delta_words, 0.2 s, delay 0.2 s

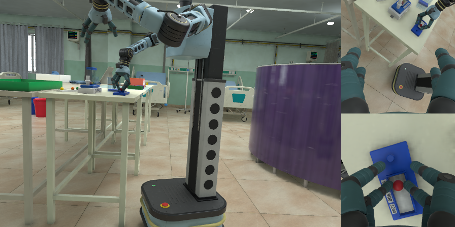R -304 71 1534, -8 96 -28, -96 0 27, 38, tips 19 -27 131, 19 27 131, -19 16 131, -19 -16 131. L -314 -170 1101, -22 64 73, 78 -33 53, 112, tips 19 66 131, 19 -66 131, -19 -66 131, -19 66 131. Base. Camera 896, 1 14 99, 100 -6 0

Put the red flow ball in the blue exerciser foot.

R right 0 tipaway 0 open 3t500498500i500502500m500502500r500498500 L right 0 tipaway 0 B500500500
